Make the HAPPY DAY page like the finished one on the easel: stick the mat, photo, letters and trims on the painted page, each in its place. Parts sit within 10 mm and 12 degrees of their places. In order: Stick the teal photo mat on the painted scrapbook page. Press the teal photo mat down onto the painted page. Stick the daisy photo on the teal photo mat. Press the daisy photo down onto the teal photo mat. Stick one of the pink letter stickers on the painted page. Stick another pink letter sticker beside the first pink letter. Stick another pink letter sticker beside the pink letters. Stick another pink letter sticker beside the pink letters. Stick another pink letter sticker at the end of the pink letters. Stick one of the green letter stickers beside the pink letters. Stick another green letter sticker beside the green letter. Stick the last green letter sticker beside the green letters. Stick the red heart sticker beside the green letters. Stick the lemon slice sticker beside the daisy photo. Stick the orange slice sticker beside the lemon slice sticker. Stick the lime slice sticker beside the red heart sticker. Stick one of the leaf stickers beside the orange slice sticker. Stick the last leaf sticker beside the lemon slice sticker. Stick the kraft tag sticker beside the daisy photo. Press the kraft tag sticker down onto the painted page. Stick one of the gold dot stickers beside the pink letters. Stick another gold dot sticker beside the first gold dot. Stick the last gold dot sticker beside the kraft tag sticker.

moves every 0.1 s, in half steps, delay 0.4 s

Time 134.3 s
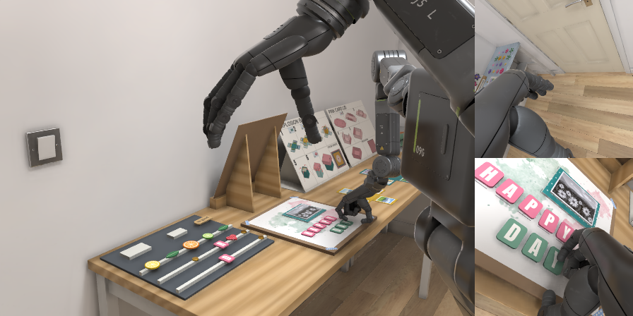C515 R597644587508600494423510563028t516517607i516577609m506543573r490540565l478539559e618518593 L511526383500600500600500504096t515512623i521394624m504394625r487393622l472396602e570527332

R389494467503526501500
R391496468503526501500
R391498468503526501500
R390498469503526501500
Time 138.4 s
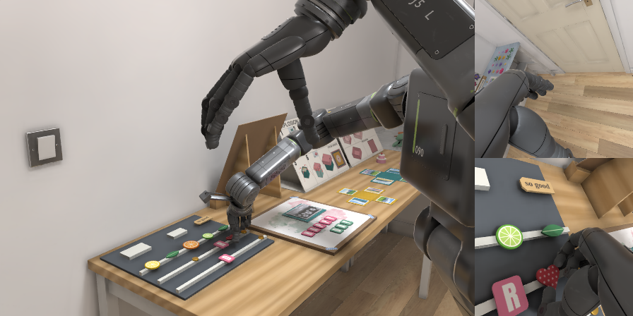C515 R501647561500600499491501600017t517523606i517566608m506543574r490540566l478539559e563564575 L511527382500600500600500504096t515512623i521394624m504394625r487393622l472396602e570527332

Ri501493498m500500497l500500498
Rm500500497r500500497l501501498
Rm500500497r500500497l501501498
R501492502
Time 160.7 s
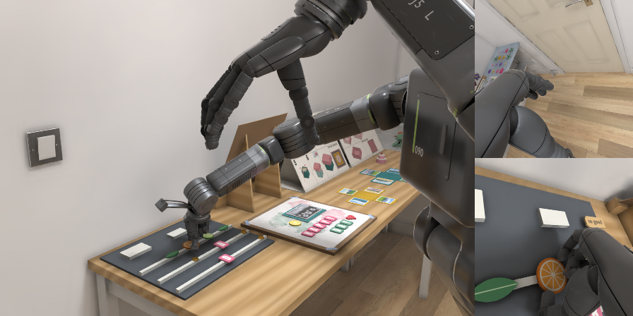C515 R471646548500600500478500598028t516517607i516575608m506544574r490540566l479539560e543566553 L511527382500600500600500504096t515512623i521394624m504394625r487393622l472396602e570527332

Ri501496499m500500497
Rm500500497r500500497l501500498
Rm500500497r500500497l500500498
Rm500500497
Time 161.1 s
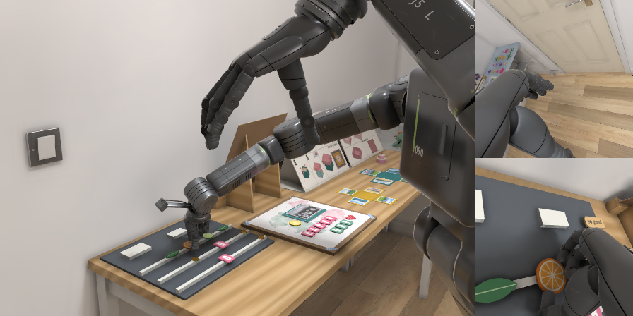C515 R471646548500600500478501598027t516518607i516575608m506544573r490540565l478539559e543566553 L511527382500600500600500504096t515512623i521394624m504394625r487393622l472396602e570527332

hold
R501498502i500496499m500500498r500501498l500501499
R501492502
R502484503
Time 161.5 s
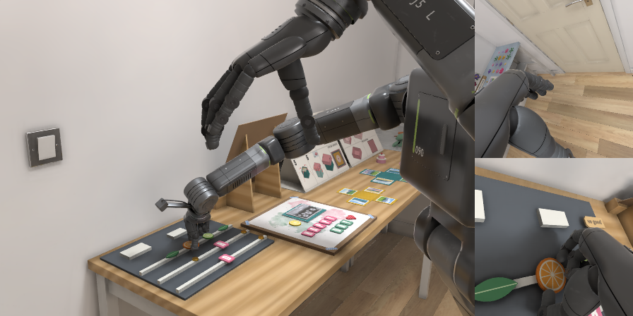C515 R471646548500600500478500598026t516518607i517574607m506544568r490540561l479539555e543566553 L511527382500600500600500504096t515512623i521394624m504394625r487393622l472396602e570527332

R513468511t501506498i501495499m500501498r500501498l500501498
R529460520
R553464538t501506498i501494498m500500497r500501498l500501498e536472567
R574476553e553472580
R588486564e564474583
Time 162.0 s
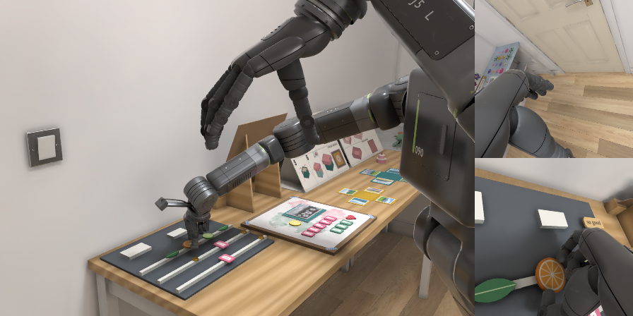C515 R471645549500600500478500598026t516518607i516575608m506544567r490541559l478540554e544565555 L510527382500600500600500504096t515512623i521394624m504394625r487393622l472396602e570527332

R591492564m500501499r499501499l500501499
R591496564
R591496564
R591496564
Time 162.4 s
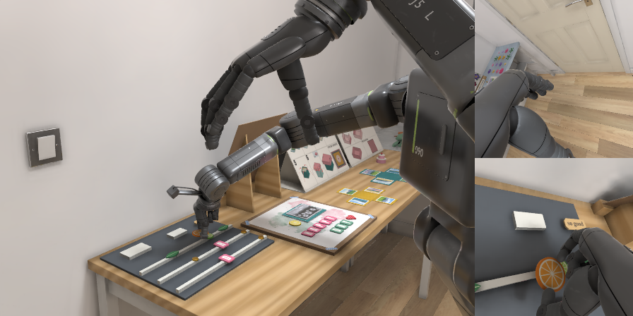C515 R482639557500600500478500598026t517519607i516575608m506544564r490542557l478541552e553559570 L511527382500600500600500504096t515512623i521394624m504394625r487393622l472396602e570527332

R591498564
R592500563
R592500566
R592498566
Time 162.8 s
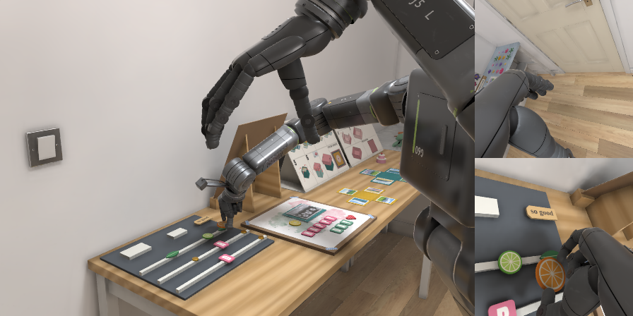C515 R499638569500600500478500598026t517519607i516575608m506545563r490543556l478542551e568555583 L511527382500600500600500504096t515512623i521394624m504394625r487393622l472396602e570527332

R591500564
R592502563
R590508562t499505499
R574516553
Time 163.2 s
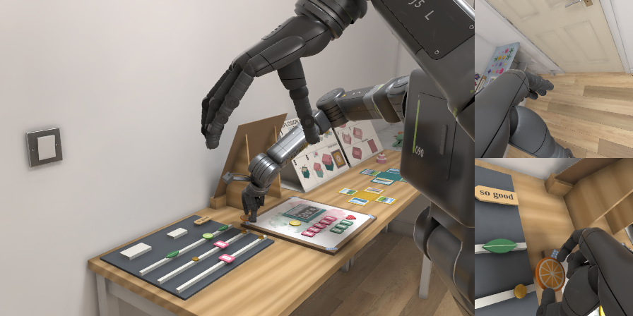C515 R517638582500600500478500598026t517519607i516575608m506545563r490543556l478542551e584548591 L511527382500600500600500504096t515512623i521394624m504394625r487393622l472396602e570527332

R553524538
R530524519
R514522508
R500512500
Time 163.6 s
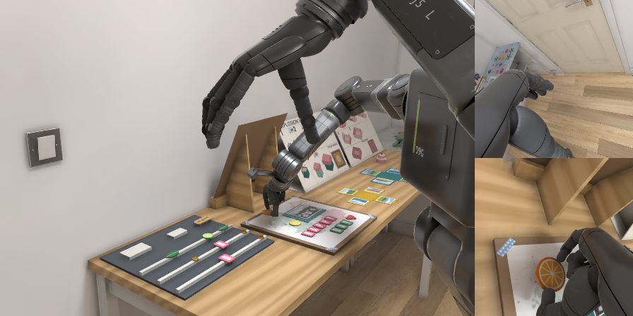C515 R535639595500600500478500598026t517519607i516575608m506545563r490543556l478542551e597540595 L511527382500600500600500504096t515512623i521394624m504394625r487393622l472396602e570527332

hold
hold
R502498499
hold
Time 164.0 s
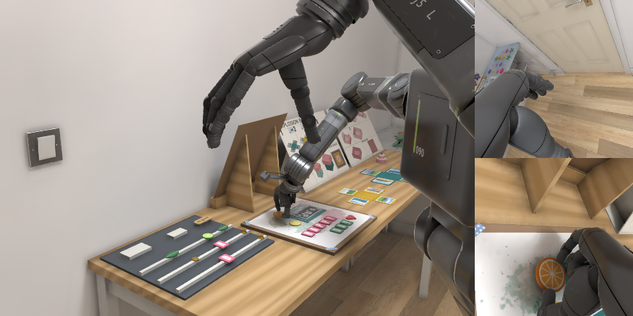C515 R540645599500600499478501597027t516519607i516575608m506545563r490543556l478542551e597540595 L511527382500600500600500504096t515512623i521394624m504394625r487393622l472396602e570527332

hold
hold
R498498497
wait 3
R501510497
R501520495
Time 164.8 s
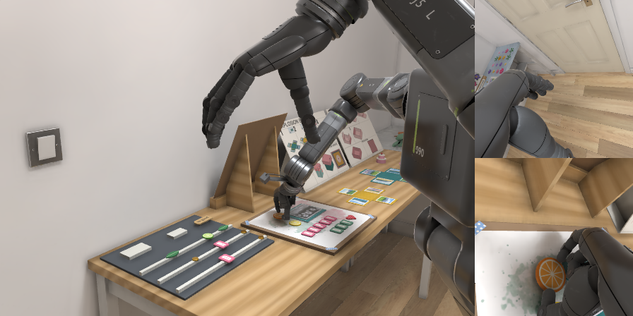C515 R540645598500600500478501598027t516519607i516575608m506545563r490543556l478542551e597540595 L511527382500600500600500504096t515512623i521394624m504394625r487393622l472396602e570527332

R501520495
R499510498
hold
hold
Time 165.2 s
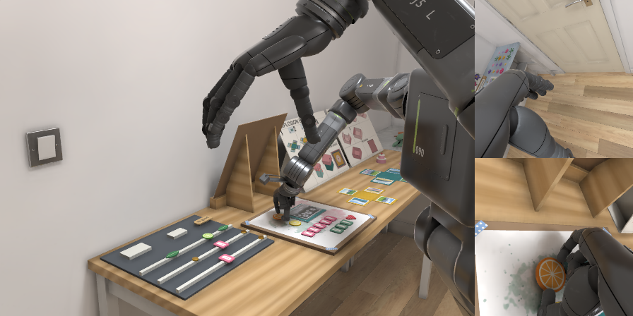C515 R540647598500600499478501598027t516519607i516575608m506545563r490543556l478542551e596542594 L511527382500600500600500504096t515512623i521394624m504394625r487393622l472396602e570527332

hold
Rt500505499i501495499
R499498498t500502500i500498500
R499486498t500499500i500501500
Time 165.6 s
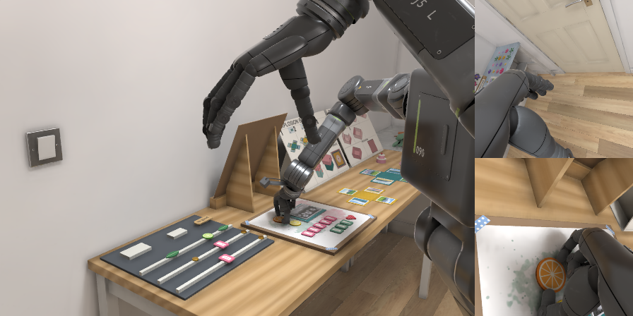C515 R540648598500600500478500598027t516518607i516575607m506545563r490543556l478542551e596542594 L511527382500600500600500504096t515512623i521394624m504394625r487393622l472396602e570527332

R500476496499500498500t499498500
R504476472492500498500t500497500i500502499
R508486448484500496500t499495504i499505504m500499504r500500502l501498502
R508502455486500497500t499496503i499505504m500500506r501497504l500499503
R504514479m500500506r500498506l501498505
R501516495m500500506r500499503l500499503
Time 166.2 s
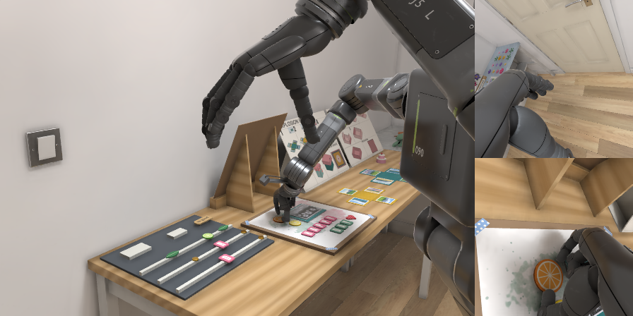C515 R540645596501600498478502598029t516517607i516576607m506545563r490543556l478542551e597541595 L511527383500600500600500504096t515512623i521394624m504394625r487393622l472396602e570527332

Rm500499505r500500502
Rr500500502l500500502
R501504497r500499503
R501494497i500502502r500500502
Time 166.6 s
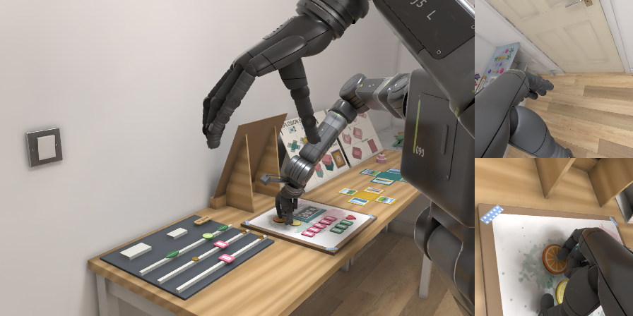C515 R541646590502600492478508597034t515513610i515580610m506545570r490541562l478540556e597541594 L511527382500600500600500504096t515512623i521394624m504394625r487393622l472396602e570527332

R495480496498498501500r500500502l501500501
R479466489500494500500
R457458479501492502500
R431466467503490501500i500499499m500500501r500500501l500499501
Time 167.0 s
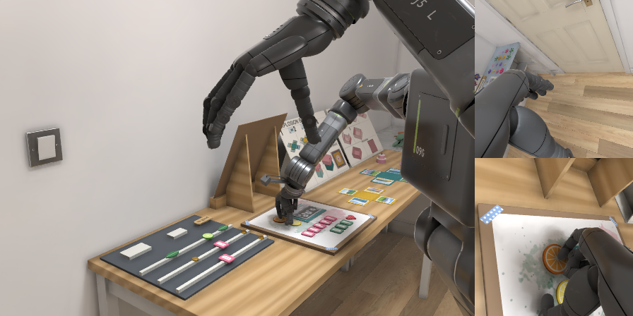C515 R542645590502600492478508597034t515513610i515581611m506544573r490540564l478540558e597541594 L511527382500600500600500504096t515512623i521394624m504394625r487393622l472396602e570527332

R410480456503490501500e443530488
R398490452503488501500
R396494453504488502500
R398498452504488502500
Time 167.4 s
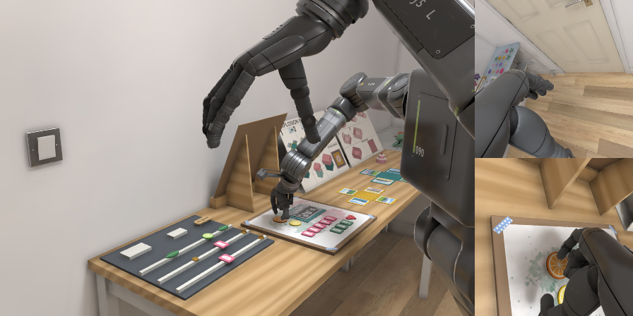C515 R532639586502600493473507596035t515513610i515581611m506544574r490540566l479539559e595541594 L511526382500600500600500505096t515512623i521394624m504394625r487393622l472396602e570527332

R401500453504490502500
R398500452504490502500
R400500451504488502500e421528455
R401502453504488502500
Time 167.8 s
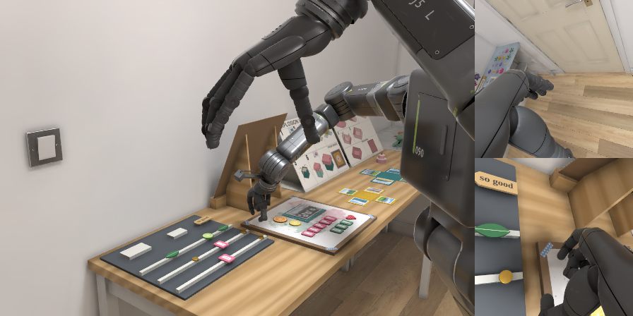C515 R514638578502600495466505594034t515513610i515581611m506544574r490540566l478539559e581548590 L511527382500600500600500504096t515512623i521394624m504394625r487393622l472396602e570527332

R405504455504488502500
R426516463503492501500
R449522475503494501500
R476524487503496501500
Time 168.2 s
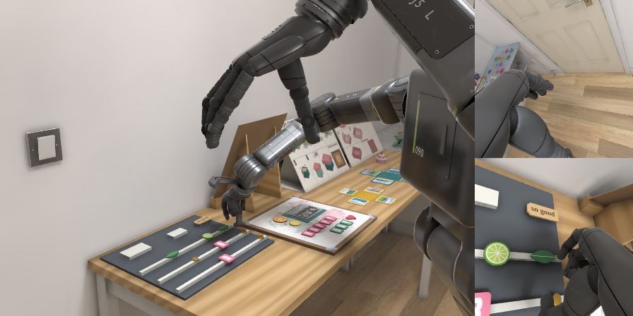C515 R494639569501600497459503591034t515513610i515581611m506544574r490540566l478539559e566554581 L511527382500600500600500504096t515512623i521394624m504394625r487393622l472396602e570527332

R492518495501496502500
hold
hold
hold
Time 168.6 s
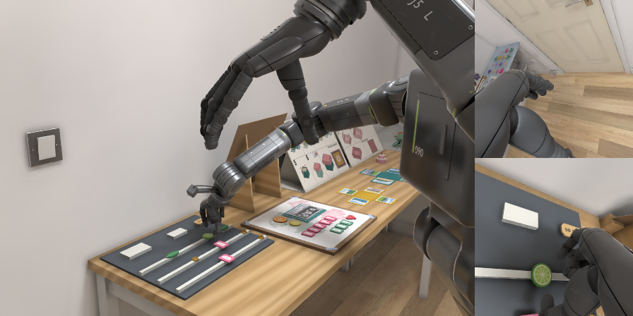C515 R482643563501600499454501589034t515513610i515581611m506544574r490540566l478539559e557559573 L510527382500600500600500504096t515512623i521394624m504394625r487393622l472396602e570527332

hold
R500508500t501505497i501495497
R498516501
Rt501504497
R501504502t501503498i500497499
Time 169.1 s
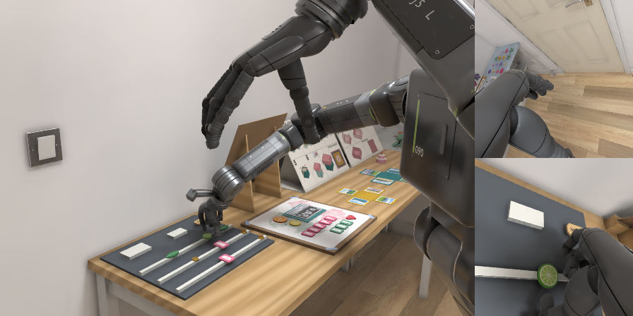C515 R482644563501600499454501589034t515513610i515581611m506544574r490540566l478539559e557560573 L511527382500600500600500505096t515512623i521394624m504394625r487393622l472396602e570527332

Rt501505499i501495500
hold
Ri500495500
Rt500502500i500495500
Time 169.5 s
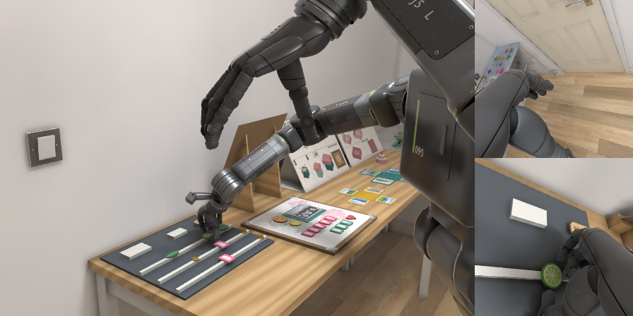C515 R482646563501600499454501589027t516518607i516576608m506544574r490540566l478539559e557561572 L510527382500600500600500504096t515512623i521394624m504394625r487393622l472396602e570527332

Ri500495500
Rt500502500i500495500
Rt500499500i500499500
Rt500502499i500497498m500500499r500500499
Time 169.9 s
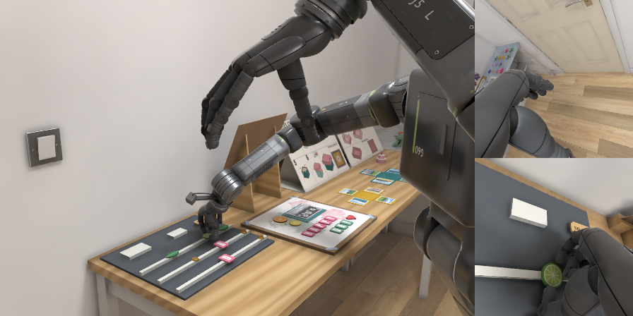C515 R482647563501600499454501589019t517523606i517569608m506544574r490540566l478539559e557561572 L511527382500600500600500504096t515512623i521394624m504394625r487393622l472396602e570527332

Rt500503499m500500497r500500497l501501498
Rt501504499i501495498
Rm500500497r500500497l501500497
Rt500503499m500500497r500500497l500500498
Rt500504498i501494498m500500497l500500498
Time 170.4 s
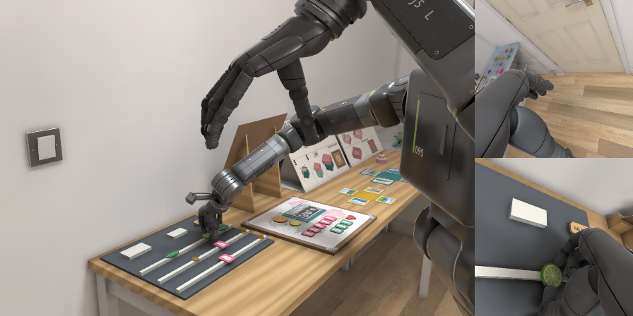C515 R482647563501600499454501589017t517523606i517567607m506544573r490540565l479539559e557561572 L511527382500600500600500504096t515512623i521394624m504394625r487393622l472396602e570527332

Ri501493498m500500497r500500497l500500498
hold
Rm500500497r500501497l501501498
R501492502
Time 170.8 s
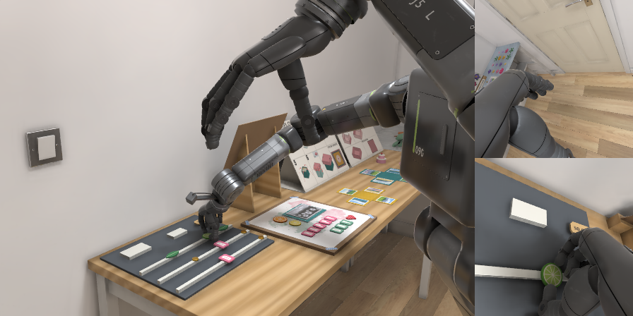C515 R482646563501600499454501589017t517524607i517568608m506544569r490540561l479540556e557561572 L511527382500600500600500504096t515512623i521394624m504394625r487393622l472396602e570527332

R504482502t500504498i501494498m500500497r500501498l500501498
R519468507
R537462515
R567464529m500501498r499501499l500501499e552464550
R592474540e568462557
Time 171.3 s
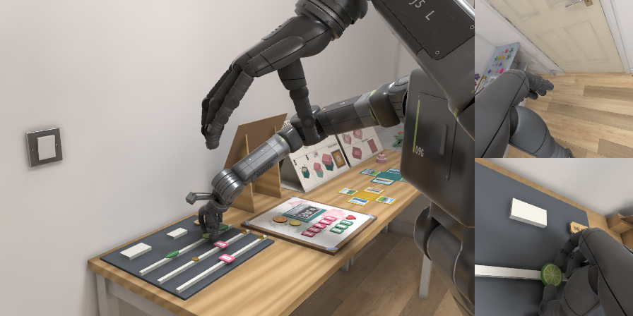C515 R482646563501600499454501589017t517524607i517568608m506544566r490541558l479541553e557561573 L511527382500600500600500504096t515512623i521394624m504394625r487393622l472396602e570527332

R607486549e583462559
R612492549500500500500r500501499e586464553
R613494551e586460546
R614496548
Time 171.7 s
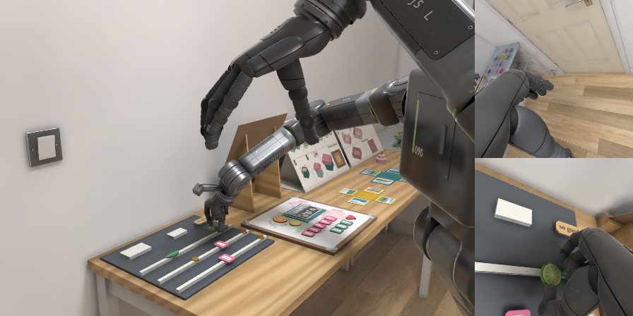C515 R491639567501600499454501589017t517524607i517568608m506544563r490541557l478541552e567555582 L511527382500600500600500504096t515512623i521394624m504394625r487393622l472396602e570527332

R612498549
R613498551
R612498549
R612498549
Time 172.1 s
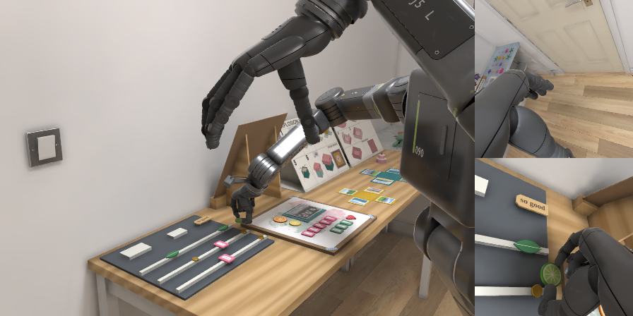C515 R515638578500600500454500589017t517524607i517568608m506545563r490542556l478542551e584547591 L511527382500600500600500504096t515512623i521394624m504394625r487393622l472396602e570527332

R612500549
R609498548
R612498549
R609498548
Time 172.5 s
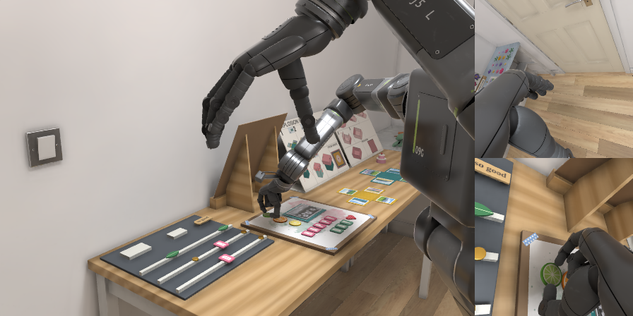C515 R534638587500600500454500589017t517524607i517568608m506545563r490542556l478542551e600537595 L511527382500600500600500504096t515512623i521394624m504394625r487393622l472396602e570527332

R612500549e556452492
R609502548
R609504548
R605508546
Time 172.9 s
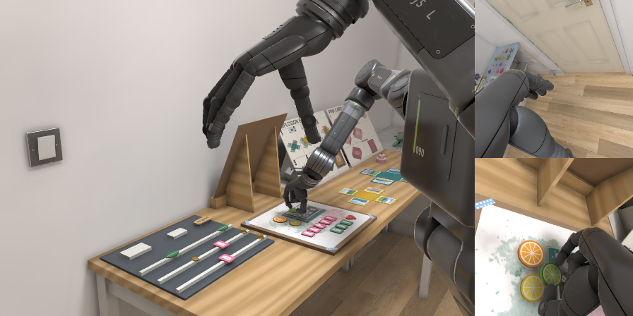C515 R556638597500600500454500589017t517524607i517568608m506545563r490542556l478542551e612526595 L511527382500600500600500504096t515512623i521394624m504394625r487393622l472396602e570527332

R590514541
R567520529
R538524517
R515522505
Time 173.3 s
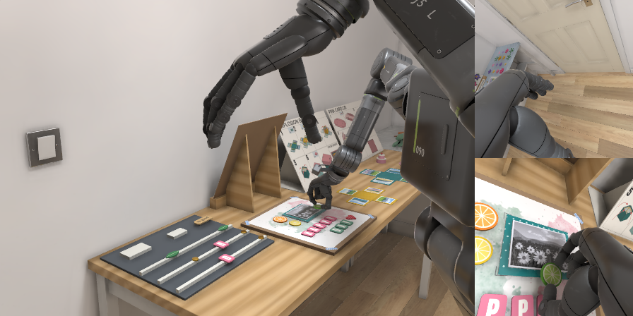C515 R578639606500600499454501589017t517524607i517568608m506545563r490542556l478542551e621519593 L511526382500600500600500504096t515512623i521394624m504394625r487393622l472396602e570527332

R501514502
hold
hold
hold
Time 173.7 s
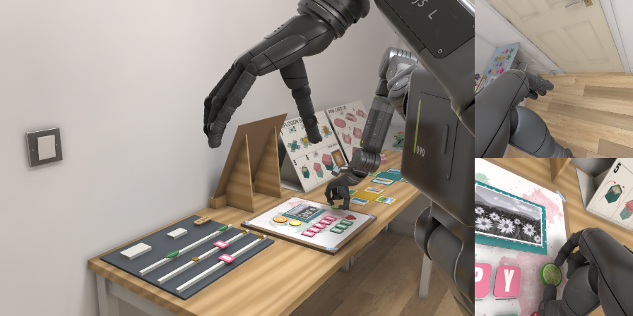C515 R590643612500600499454501589017t517524607i517568608m506545563r490542556l478542551e622521593 L511526382500600500600500504096t515512623i521394624m504394625r487393622l472396602e570527332

hold
R498498497
hold
hold
hold
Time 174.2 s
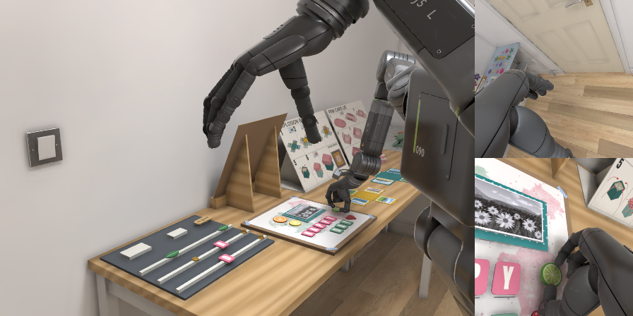C515 R590645612500600499454501589017t517524607i517568608m506545563r490542556l478542551e622521593 L511526382500600500600500504096t515512623i521394624m504394625r487393622l472396602e570527332

R496510498
R495522496
R495522496
R499510498
R499504498
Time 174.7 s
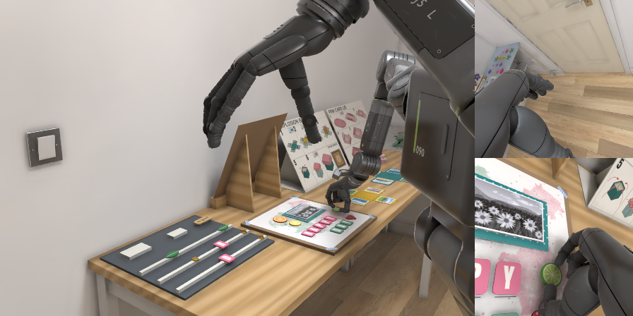C515 R590645612500600499454501589017t517524607i517568608m506545563r490542556l478542551e621522593 L511526382500600500600500504096t515512623i521394624m504394625r487393622l472396602e570527332

hold
hold
hold
R499500498t500502499i501497499
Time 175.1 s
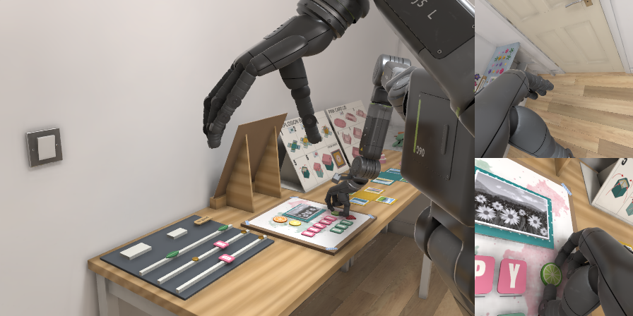C515 R590648612500600500454500589017t517524606i517568608m506545563r490542556l478542551e619525594 L511526382500600500600500504096t515512623i521394624m504394625r487393622l472396602e570527332

R499498498t500500501i500499500
R499490498t500499500i500501500
R500484496499500498500t500498500i500502500
R508482479490500495500t500497500i500503500
R517490462482500490500t499496500i499505500m500499504r500500503l500498502
R515502467483500492500m500499506r500499504l501498503
R507514484r500497504l501498506
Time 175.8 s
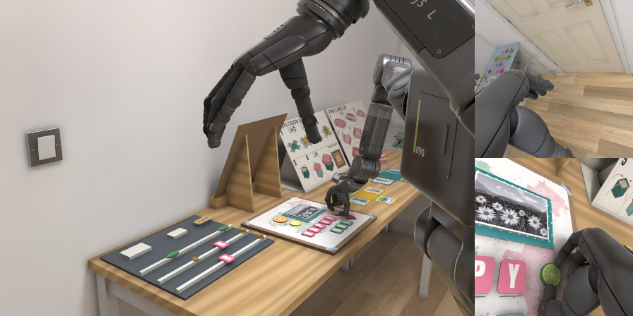C515 R590646611501600499454502589019t517523607i517569608m506545563r490542556l478542551e620523594 L511526383500600500600500504096t515512623i521394624m504394625r487393622l472396602e570527332

R498514497m500500506r500499505
Rm500500506
R498506497i499502502r500501503l500500502
R498504497i499503502m500500502r500500502
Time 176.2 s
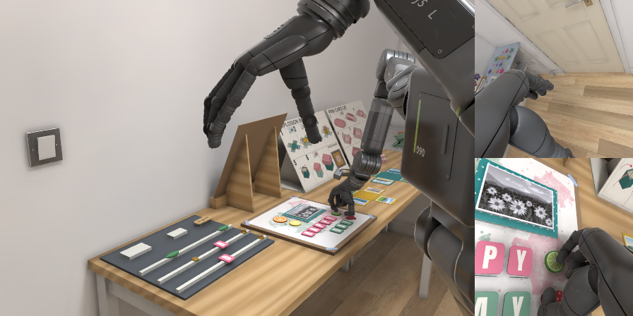C515 R593647606505599490454511588024t516520607i517573607m506544568r490541560l479540554e621521593 L511526382500600500600500504096t515512623i521394624m504394625r487393622l472396602e570527332

R497492495499498498500l500500501
R491480494i499503503r500499501
R472468484500496500500
R447464471501494502500i500499500r500500501
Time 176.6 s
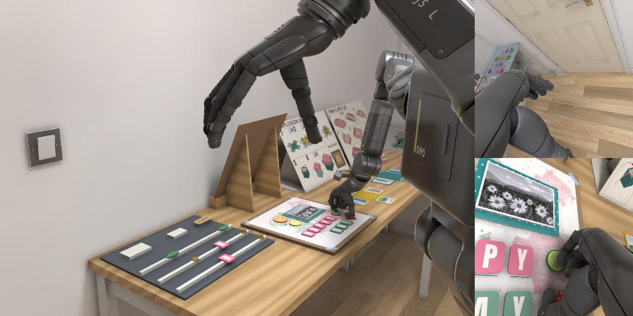C515 R592647606505599491454510588024t516520607i517572606m506544573r490541564l479539558e621521593 L511526382500600500600500504096t515512623i521394624m504394625r487393622l472396602e570527332

R423470458501492502500i500499499m500500501r500500501l500500501
R405480448501492502500
R397488443501490502500
R395492442503490501500
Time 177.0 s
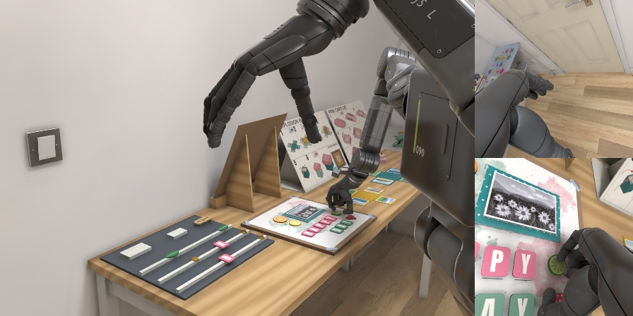C515 R588642603505599491452510587025t516520607i516575609m506544573r490540565l478539559e622518593 L511526383500600500600500505096t515512623i521394624m504394625r487393622l472396602e570527332

R396496444503490501500
R395496442501490502500
R396496441501490502500
R396498441501492502500
